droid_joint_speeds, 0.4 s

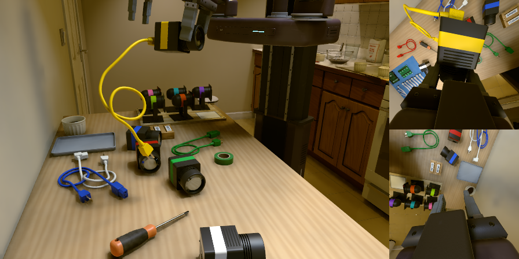R joints 20 -1 21 120 14 30 -122, 378 -276 420, 21 5 -98, 98 0 22, 46. L joints -11 11 26 105 4 23 -61, 457 102 381, 24 -8 -97, -91 -38 -20, 61. Torso joints 977. Base. Camera 978 703 434, -62 -70 -35, -75 66 0

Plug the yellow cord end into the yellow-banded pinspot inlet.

[0.01, -0.01, 0.01, 0.01, 0.00, -0.01, -0.02, 0.51, 0.18, 0.08, -0.03, -0.10, -0.13, 0.01, 0.33, 0.45, 0.000, 0.000, 0.000, 0.000]
